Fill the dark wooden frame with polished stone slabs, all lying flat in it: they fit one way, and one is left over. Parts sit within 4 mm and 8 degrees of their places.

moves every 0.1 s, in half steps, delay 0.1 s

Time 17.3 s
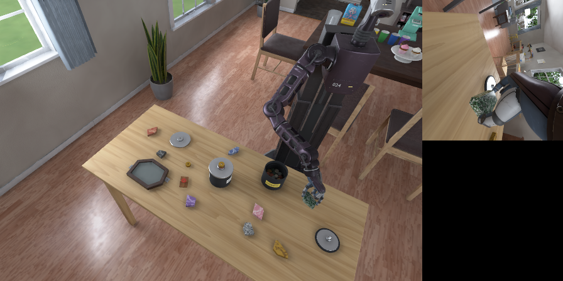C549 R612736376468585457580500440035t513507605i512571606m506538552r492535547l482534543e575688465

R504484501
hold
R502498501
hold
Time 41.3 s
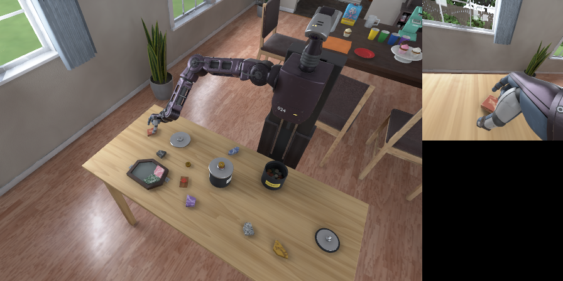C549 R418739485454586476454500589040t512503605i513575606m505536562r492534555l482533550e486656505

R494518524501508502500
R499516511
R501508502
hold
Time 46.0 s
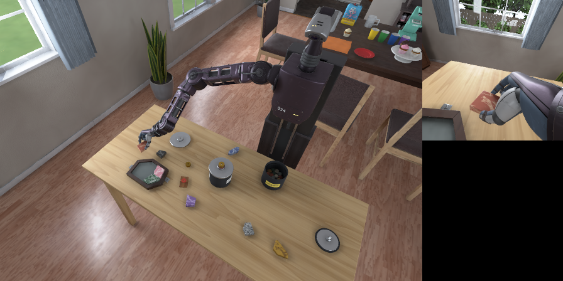C549 R412741445468586459421500561024t513514604i512564605m505538553r491536547l482535543e484668490

R492496388498466501500
R493500407499472502500
R494506425501480502500
R496514447500488500500
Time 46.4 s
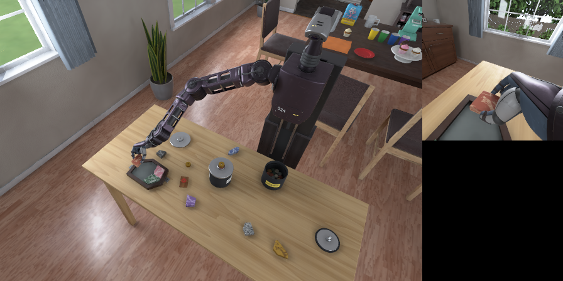C549 R411742425477585454410500544025t513514604i512564605m505538553r491536547l482535543e484673478

R499520467498492501500
R502518485
R503512497
R502504501500500500500
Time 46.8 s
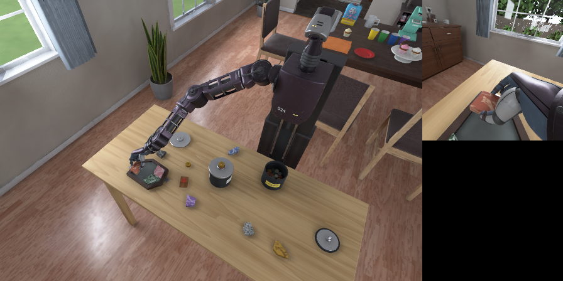C549 R410745420479585452409500541025t513514604i512564605m505538553r491536547l482535543e485676472

hold
hold
Rt500521495
hold
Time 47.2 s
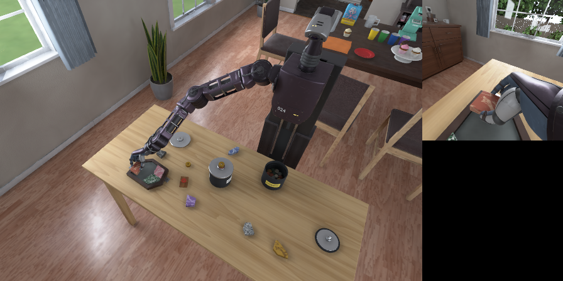C549 R410746420479585452409500541025t513514604i512564605m505538553r491536547l482535543e485677472

hold
R502498501
R502502501501496502500
R502504501
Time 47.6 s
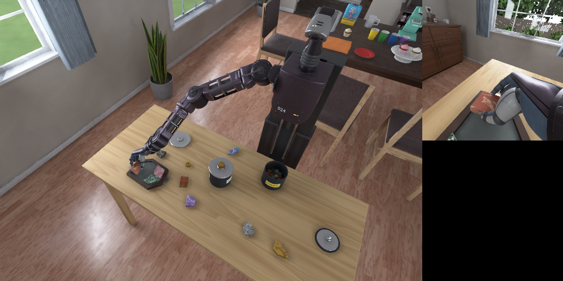C549 R410746421479585452408500540024t511514604i512564605m505538553r491536547l482535543e486677472

R502506501
R502506501
R504508499
R504508499
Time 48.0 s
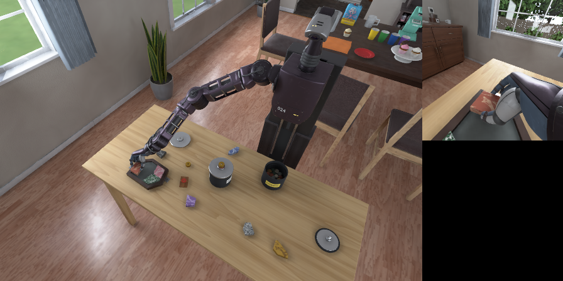C549 R410748421479585452408499539024t511514604i512564605m505538553r491536547l482535543e486678471

R502506499t503520496
R502506501
R502506501
R502506499
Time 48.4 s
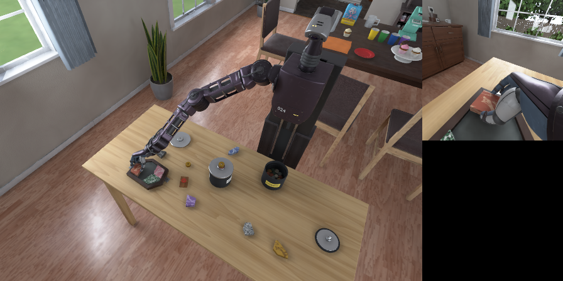C549 R410750421479585452408499539025t512514604i512564605m505538553r491536547l482535543e487679470

R499504498
R498500499
hold
R500496500
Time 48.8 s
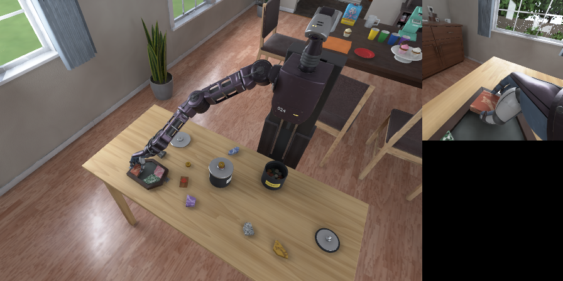C549 R409751420479585452408500539025t513514604i512564605m505538553r491536547l482535543e487680467

R502498499
hold
hold
hold
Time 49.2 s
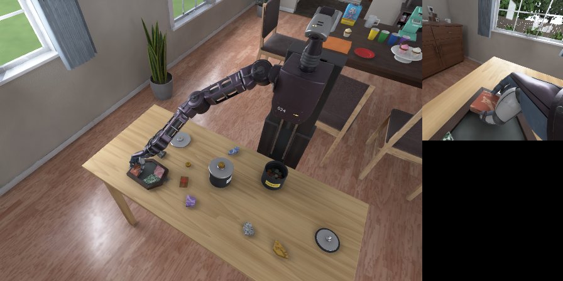C549 R409751420479585452408499539025t513513604i512564605m505538553r491536547l482535543e487680467

Rt500511499i501490499
Rt501500500i500499500
Rt500498500i500502500
Rt500496500i500504500
Rt500496500i500505500m500499502r500500501l500500501
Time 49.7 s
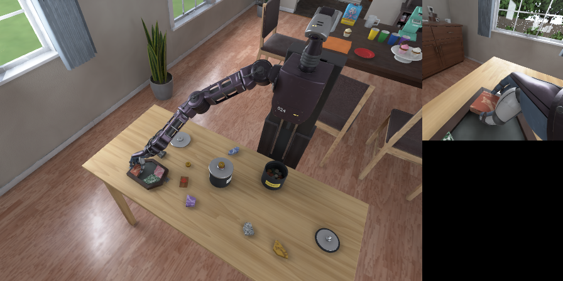C549 R409751420479585452408499539028t512511605i512566605m505538553r491536547l482535543e487680467

Rm500500505r500498505l500499504
Rt500499500i501502500m500500505r500499504
Rm500500505r500498504
R502496501m500500504r500499504l501498503
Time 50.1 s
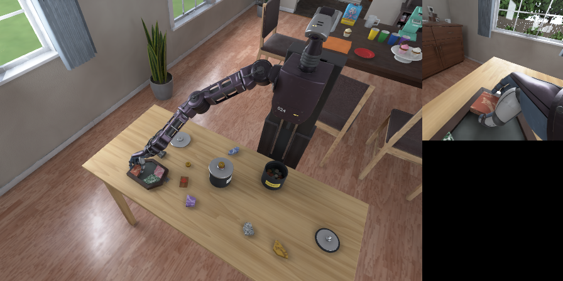C549 R409751420479585452408499539033t512508605i512570605m505537558r492534551l482534546e487680467

R504490501m500500504r500500504l501499503
R504478501t500498500i500502500
R504468499
R513460494500498500500t500499500r500500501l500500501
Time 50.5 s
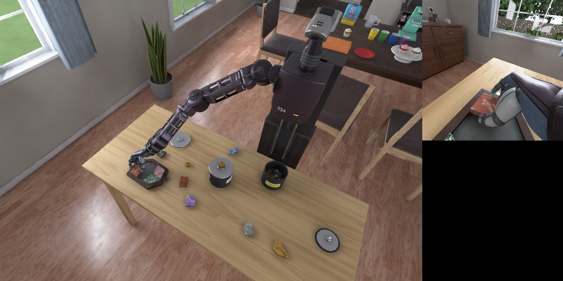C549 R409747420479585452408499539035t512507605i513571605m505537562r492534555l482533549e486678470

R531458483500496500500e486468539
R558462470500492500500
R583472454500490500500
R604484442500486500500
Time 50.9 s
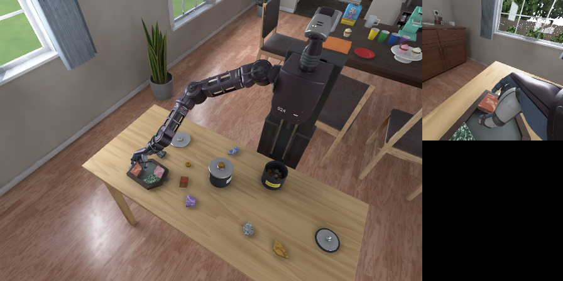C549 R419740415481585451406499535035t512507605i513572605m505537562r492534556l482533550e484673478

R615492435500484500500
R618496432499482498500e501504498
R622498431499480498500
R620498432500478500500
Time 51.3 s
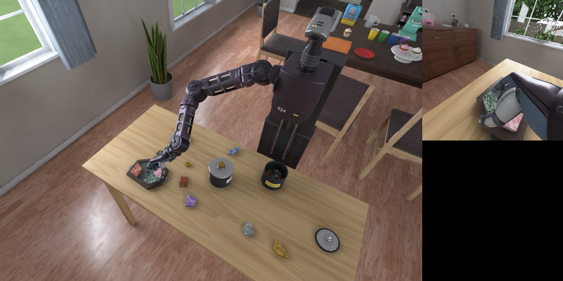C549 R440739403486585450403499526035t512507605i513572605m505537562r492534556l482533550e484674479

R620500432500478500500
R618500432499478498500
R620498432499478498500e512524461
R618498432500476500500e513524455
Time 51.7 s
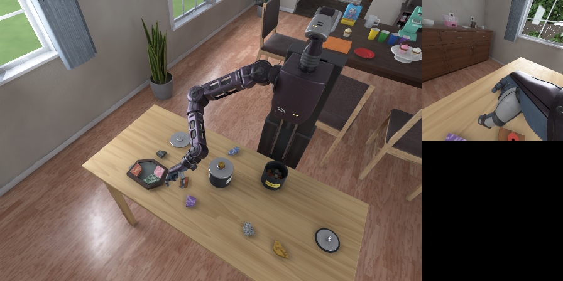C549 R467739388495585448400500509035t512507605i513572605m505537562r492534556l482533550e487680472

R618498432500476500500e517526450
R621500434500476500500e523530446
R619498434500476500500e526528443
R618498432500476500500e531530438
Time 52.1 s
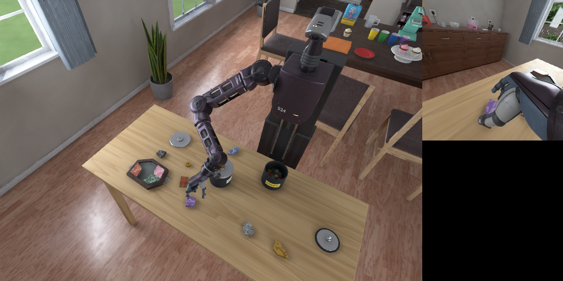C549 R489739376503585448400500494035t512507605i513572605m505537562r492534556l482533550e490684464

R618498432500476500500e536528434
R620498432499476498500e541526431
R618498432499476498500e547522429
R619498434500476500500e551518430
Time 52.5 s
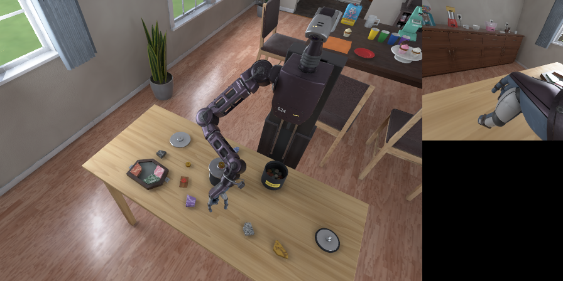C549 R513738362512585449403500477035t512507605i513572605m505537562r492534556l482533550e498690450

R621498434500478500500e558516426
R621498434500478500500e565512426
R618498432500480500500e569508427
R620498432500480500500e575502427
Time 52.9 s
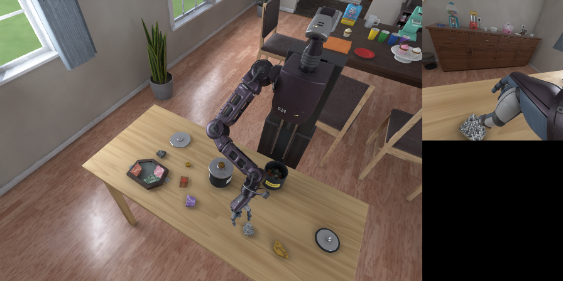C549 R540738347520585452408500461035t512507605i513572605m505537562r492534556l482533550e513693431

R619498434500482500500e580498430
R617498435500482500500e586494435
R608502441500486500500e584484437
R591510452499488498500e573478447
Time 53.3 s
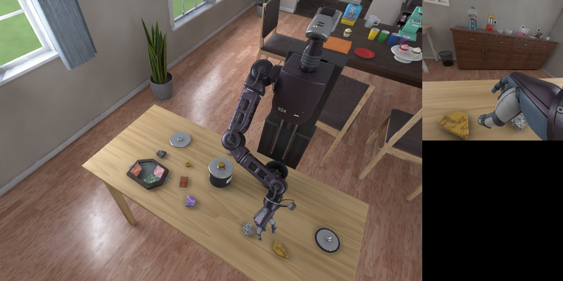C549 R564739334526586455413500450035t512507605i513572605m505537562r492534556l482533550e530692417

R565518466498492499500e559484465
R536522480498496501500
R516518491500498500500
R504510499
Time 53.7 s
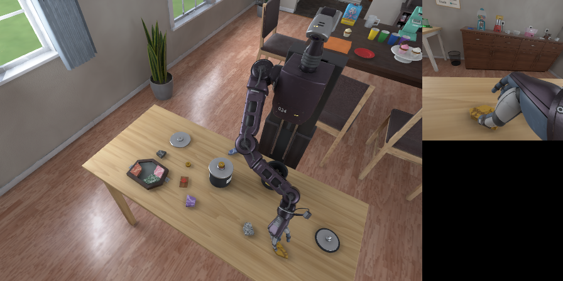C549 R573742328528585456415500447035t512507605i513572605m505537562r492534556l482533550e539690413

hold
hold
R501500502
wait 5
R501500502
hold
hold
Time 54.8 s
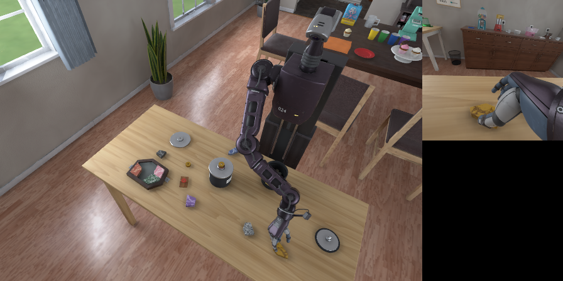C549 R573743329528585456416500447035t512507605i513572605m505537562r492534556l482533550e540691413

hold
R501508502
R501518502
R502532501
R502542499i500499500
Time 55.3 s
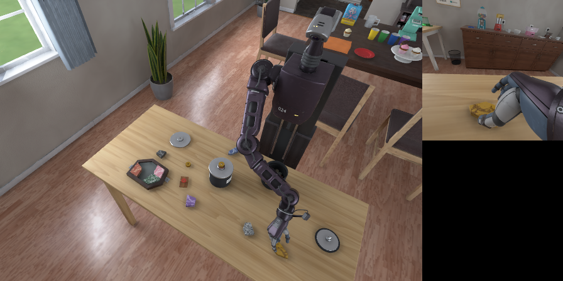C549 R573746329528585456415500447035t512507605i513572605m505537562r492534556l482533550e541691413

R502542499t500506500i500494500m500500499r500500499
R500534500t500501500i500499500m500499500r500499500
R501520502t501508500i501493500m500500499r500500499l500500499
R501512502t500499500i500502500m500500501r500500501l500501500
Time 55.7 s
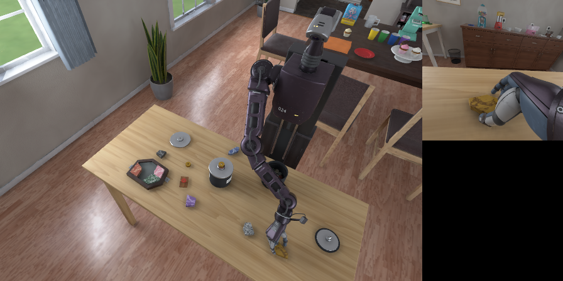C549 R573754329528585456416500446029t512510605i513568605m505537562r492533555l482533550e546694414

hold
Rl500500501
hold
Rt500512500i500488500
Ri500488500r500500499
